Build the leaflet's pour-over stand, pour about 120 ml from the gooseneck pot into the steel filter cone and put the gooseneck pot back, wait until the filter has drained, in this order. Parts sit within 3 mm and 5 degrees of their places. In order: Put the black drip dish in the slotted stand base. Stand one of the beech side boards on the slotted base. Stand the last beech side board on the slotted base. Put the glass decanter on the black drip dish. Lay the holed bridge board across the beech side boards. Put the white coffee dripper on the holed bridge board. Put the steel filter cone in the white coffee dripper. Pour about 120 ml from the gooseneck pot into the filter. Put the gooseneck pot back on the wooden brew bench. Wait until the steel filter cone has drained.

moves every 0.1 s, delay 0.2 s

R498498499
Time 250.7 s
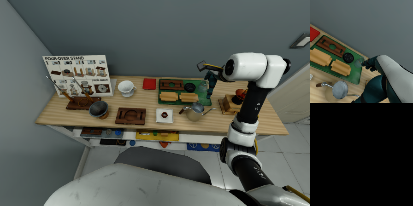C556 R562599342500600500520500598096t515488623i521606624m504606625r487607622l472604602e575613272 E512556

hold
Ri501500500r500489501l500498501
Ri502500500m501500500r500458494l502476507
Ri502500500m502500500r502437467l506446496
Rm502500500r503450448l507439468
Rl505462455
Rl501490465
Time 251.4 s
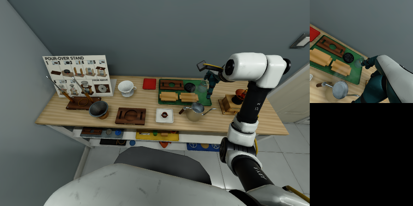C556 R562599342499600500520500598096t515488623i523605624m505606625r489549602l476561605e575613272 E512556

Rl500501487
R499499500r500501495l501500495
Rl501501497 B499499502
Rr500500498l501500498 B497497508
Rr500500499l500500499 B495495517
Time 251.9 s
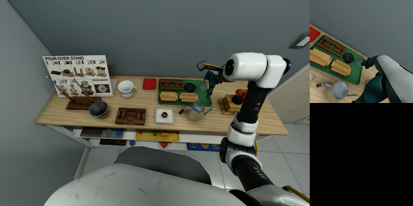C556 R562599342499600500520500598096t515488623i523606624m506606625r490540568l479538562e575613272 E512556

Rl500500499 B492492526
R499498498 B489489535
B486486543
B484484550
B482481557
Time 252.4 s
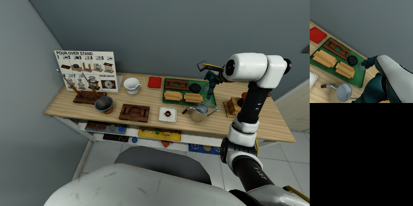C556 R563599342499600500520500598096t515488623i523606624m506606625r490540566l479539560e576612271 E512556

B481479564
B479477570
B477475576
B476474579
B475473583
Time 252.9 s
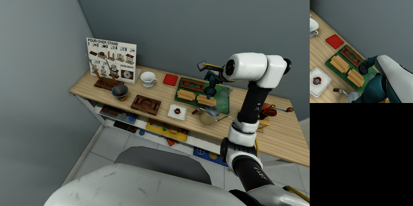C556 R563599342499600500520500598096t515488623i523606624m506606625r490540566l479539560e576612271 E512556

B474472584
B474471586
B474471588
B474471587
B474471586
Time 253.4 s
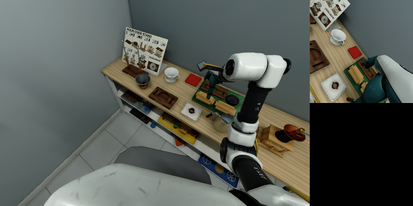C556 R563599342500600500520500598096t515488623i523606624m506606625r490540566l479539560e576612272 E512556

B475472582
B476473580
B477475576
B478477572
B480479566
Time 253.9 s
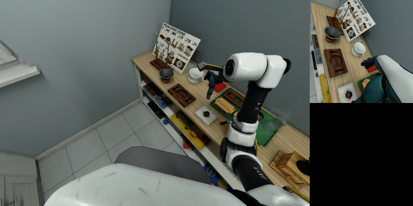C556 R562599342499600500520500598096t515488623i523606624m506606625r490540566l479539560e576613272 E512556

B482481558
B484483552
B486485545
B488488537
B491491528
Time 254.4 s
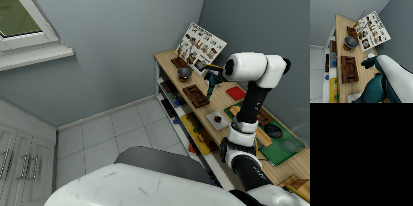C556 R562599342499600500520500598096t515488623i523606624m506606625r490540566l479539560e575613272 E512556

B494494520
B497497511
hold
hold
hold
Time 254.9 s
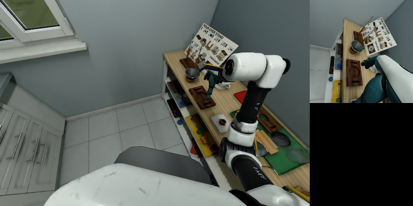C556 R562599342499600500520500598096t515488623i523606624m506606625r490540566l479539560e575613273 E512556

hold
hold
hold
hold
hold
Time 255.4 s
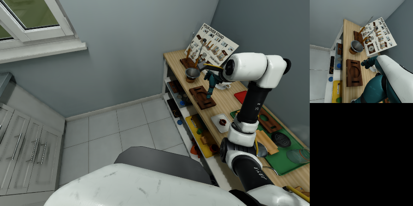C556 R562599342499600500520500598096t515488623i523606624m506606625r490540566l479539560e575613272 E512556

E498499
E482496
E453489
E418480
E387472
E370468
E371468
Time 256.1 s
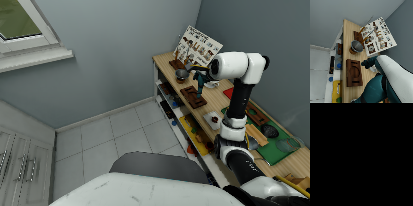C554 R546600349499600500505500600096t515488623i523606624m506606625r490540566l479539560e569613282 E504554

E390473
E424481
hold
hold
hold
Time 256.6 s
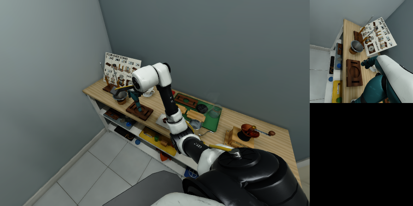C545 R471603351500600500447500585096t515488623i523606624m506606625r490540566l479539560e528616309 E469545

hold
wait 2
R500499499
R500502501497502503500
R501507504494504506500
R502512508489507510500
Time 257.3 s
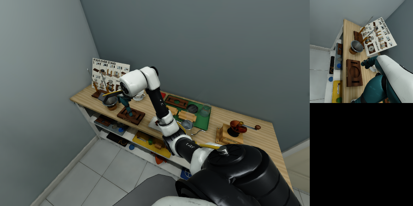C544 R464603349500600500442500581096t515488623i523606624m506606625r490540566l479539560e523616311 E465544

R502515510486509513500
R502515510482512515500
R502514507481513516500
R503510505480514516500
R503507504480515516500
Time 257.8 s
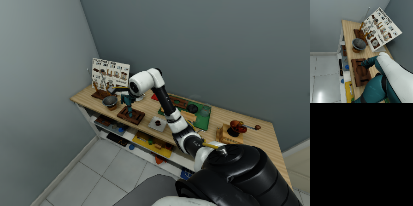C544 R464609352481596481452508587096t515488623i523606624m506606625r490540566l479539560e536615313 E465544

R502503504480515516500
R502502503480515515500
R502499503479515515500
R501498503479515514500
R501497503479515514500
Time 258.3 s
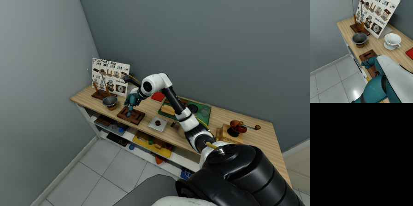C544 R464612354450576459470529591096t515488623i523606624m506606625r490540566l479539560e549613314 E465544

R501496503479515513500
R501495504478515513500
R501494504478515513500
R501493505478515513500
R501493505478514513500
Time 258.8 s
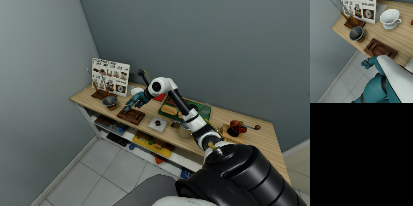C544 R463610356424545453483556581096t515488623i523606624m506606625r490540566l479539560e557612312 E465544

R501492506478514513500
R501492507478514513500
R502492508478514513500
R503492508477513513500
R503492509477513514500
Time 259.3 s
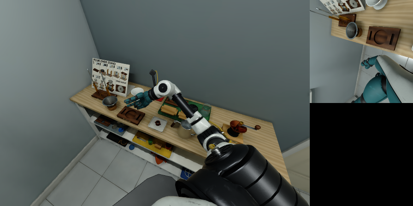C544 R463606360408512462486578560096t515488623i523606624m506606625r490540566l479539560e562612309 E465544

R503491510477513514500
R504493512477512514500
R506492513477512514500
R507493513477512514500
R507493514477512514500
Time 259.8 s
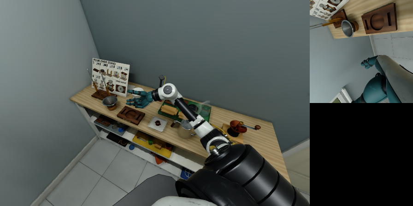C544 R465602366403480486476593529096t515488623i523606624m506606625r490540566l479539560e565614306 E465544

R508494516478512514500
R509494517478511514500
R510495516479510514500
R510496515482509512500
R508497512486508510500
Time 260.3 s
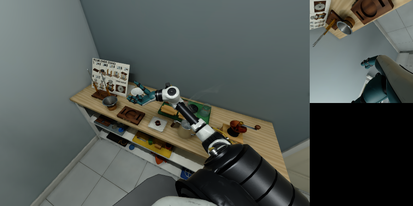C544 R470598376413456521455589496096t515488623i523606624m506606625r490540566l479539560e566615303 E465544

R506497508490506507500
R503498504
hold
hold
hold
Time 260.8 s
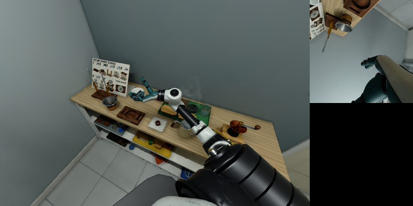C544 R474597383423451541441579483096t515488623i523606624m506606625r490540566l479539560e567616302 E465544

hold
hold
R498497498
R498496497
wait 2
R499499499
hold
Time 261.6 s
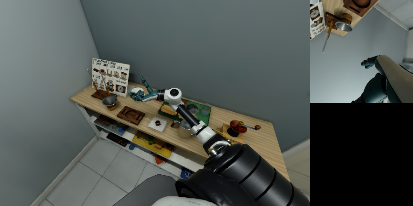C544 R474596383423451541441579483096t515488623i523606624m506606625r490540566l479539560e567616302 E465544

R499499500499500501500
R501499502497501502500
R503499504495503504500
R505498506493504505500
R507498508490505506500
R510499512487506508500
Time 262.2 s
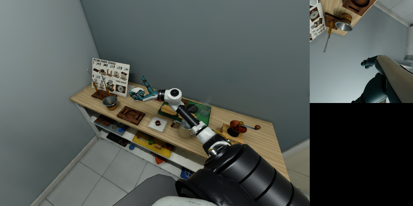C544 R475596384426451545438576481096t515488623i523606624m506606625r490540566l479539560e566616302 E465544

R512500515486507510500
R513501516485508511500
R514502517485509511500
R515502516485508511500
R516503517485508511500
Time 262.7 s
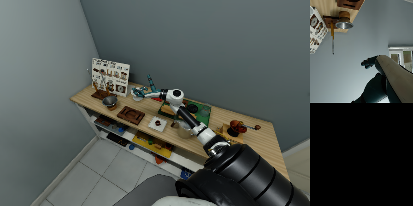C544 R481597392439453564425560473096t515488623i523606624m506606625r490540566l479539560e567616301 E465544

R516504517485509511500
R517505518485509511500
R518506517485509511500
R519506518485509511500
R519507517486510511500
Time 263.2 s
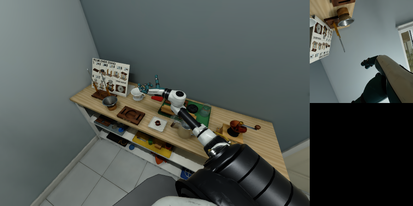C544 R490600402458463583411537472096t515488623i523606624m506606625r490540566l479539560e567617300 E465544

R520508517486510511500
R521510516486509511500
R522511517485509511500
R523512517485510511500
R523512516485511510500
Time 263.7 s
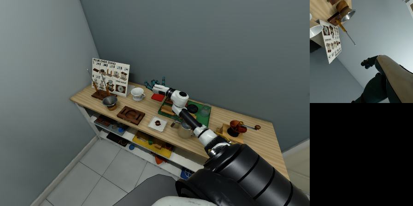C544 R501606412478480595403513480096t515488623i523606624m506606625r490540566l479539560e568617300 E465544

R523512515486510510500
R524513514486510510500
R525514514486511511500
R525515513486511511500
R525516512486511510500
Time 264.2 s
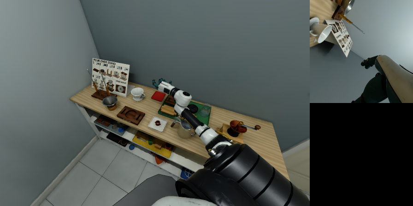C544 R514614421496503600400492496096t515488623i523606624m506606625r490540566l479539560e569615301 E465544

R526516511486511510500
R527516510487512510500
R526516509487512510500
R526516508487512510500
R526516507487511509500
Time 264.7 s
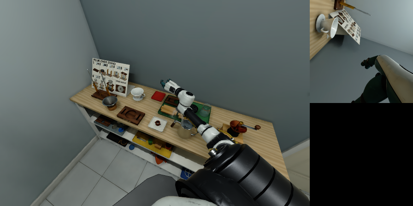C544 R527623426511526596404477517096t515488623i523606624m506606625r490540566l479539560e570614302 E465544

R525516505488511509500
R524515504488510509500
R521513503489510509500
R520512502489509508500
R519512501490509508500
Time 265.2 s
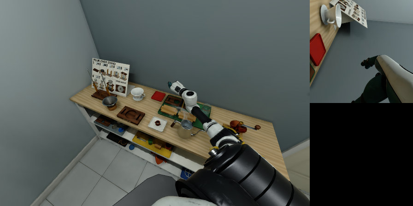C545 R540633430523548585414469541096t515488623i523606624m506606625r490540566l479539560e573610305 E465544

R519511499490509509500
R518511498490510509500
R520512497489511509500
R522513496488512510500
R523514495487512511500
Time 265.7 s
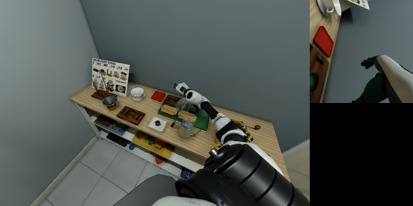C545 R552642430528566569428466561096t515488623i523606624m506606625r490540566l479539560e578602309 E465544

R523514494487512511500
R521514493487512510500
R520512491487512510500
R520511490487513511500
R519511489487513511500
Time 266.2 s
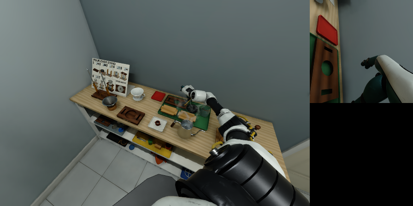C545 R564651428527584547449471581096t515488623i523606624m506606625r490540566l479539560e580598311 E465544

R518510489487512511500
R517509488487511511500
R516508487487512511500
R514507486488512511500
R512505487489511510500
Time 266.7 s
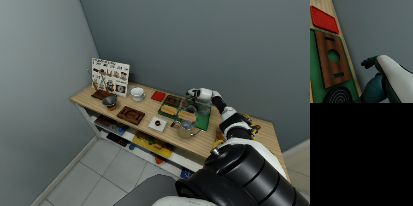C545 R574658422516596521472484595096t515488623i523606624m506606625r490540566l479539560e580595313 E465544

R510503487489509510500
R507501489491507508500
R505500492494506506500
R503500495
R501499497499501501500
